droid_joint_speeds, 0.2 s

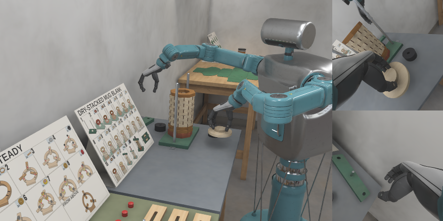R joints 113 51 -96 84 -115 74 -119, 656 -360 172, 0 0 -100, 91 -42 0, 41, tips 15 19 125, 21 75 125, 4 75 125. L joints 99 31 -93 132 53 -68 62, 406 7 89, 0 -1 -100, -70 72 -1, 42, tips 15 -18 124, 22 -74 125, 4 -75 125. Torso joints 213. Base. Camera 1035 1387 652, -25 -92 -31, -97 25 4

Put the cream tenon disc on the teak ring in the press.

[-0.02, -0.01, -0.01, -0.02, -0.01, -0.02, 0.00, 0.57, 0.000, 0.000, 0.000, 0.000, 0.000, 0.000, 0.000, 0.000, 0.000, 0.49, 0.09, 0.28, -0.22, 0.81, 0.04, -0.37, 0.72, 0.000, 0.000, 0.000, 0.000, 0.000, 0.000, 0.000, 0.000, 0.000, 0.008, 0.000, 0.000, 0.00]
